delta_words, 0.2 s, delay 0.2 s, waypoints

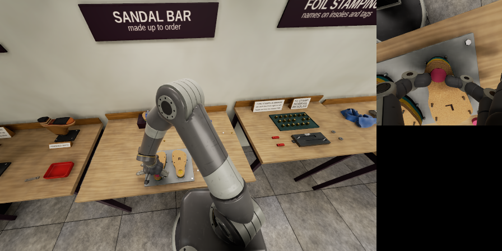R -202 835 293, 0 100 0, -97 0 24, 23, tips 0 -26 156, 30 122 159, 0 20 156, -30 122 159. Base. Camera 1702, 0 76 65, 100 0 0

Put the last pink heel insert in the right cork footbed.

R left 5 up 15 away 10 tipaway 0 open 17t500492502i500503498m500511504r500503497 B500500501
